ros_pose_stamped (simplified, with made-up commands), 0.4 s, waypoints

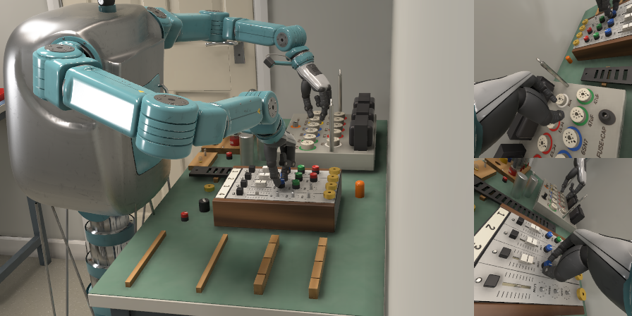R 445 -23 93, 0 0 -100, 37 93 0, 5, tips 16 33 124, 16 61 126, 6 45 63. L 485 330 132, 0 0 -100, -82 57 0, 12, tips 15 -28 124, 15 -66 125, 7 -44 74. Base. Camera 675 -1302 643, -23 90 -36, 97 23 -6
right_pose: {position: {x: 0.4453, y: -0.0229, z: 0.0933}, orientation: {x: -0.188, y: -0.982, z: -0.002, w: 0.001}}
right_gripper: {position: 0.0052}
right_thumb: {thumb_x: 0.0159, thumb_y: 0.0328, thumb_z: 0.1242}
right_index: {index_x: 0.0160, index_y: 0.0609, index_z: 0.1255}
right_middle: {middle_x: 0.0064, middle_y: 0.0452, middle_z: 0.0626}
left_pose: {position: {x: 0.4850, y: 0.3304, z: 0.1317}, orientation: {x: 0.462, y: -0.887, z: 0.001, w: 0.001}}
left_gripper: {position: 0.0119}
left_thumb: {thumb_x: 0.0151, thumb_y: -0.0281, thumb_z: 0.1243}
left_index: {index_x: 0.0152, index_y: -0.0663, index_z: 0.1254}
left_middle: {middle_x: 0.0066, middle_y: -0.0436, middle_z: 0.0738}
base: {forward: 0.0000, left: 0.0000, turn_left: 0.000}

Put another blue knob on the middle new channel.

right_pose: {position: {x: 0.4453, y: -0.0234, z: 0.0921}, orientation: {x: -0.188, y: -0.982, z: -0.001, w: 0.001}}
right_gripper: {position: 0.0100}
right_thumb: {thumb_x: 0.0159, thumb_y: 0.0304, thumb_z: 0.1242}
right_index: {index_x: 0.0160, index_y: 0.0641, index_z: 0.1256}
right_middle: {middle_x: 0.0064, middle_y: 0.0452, middle_z: 0.0624}
left_pose: {position: {x: 0.4851, y: 0.3305, z: 0.1318}, orientation: {x: 0.462, y: -0.887, z: 0.001, w: 0.000}}
left_gripper: {position: 0.0120}
left_index: {index_x: 0.0154, index_y: -0.0662, index_z: 0.1253}
left_middle: {middle_x: 0.0066, middle_y: -0.0437, middle_z: 0.0737}
base: {forward: 0.0000, left: -0.0001, turn_left: 0.000}
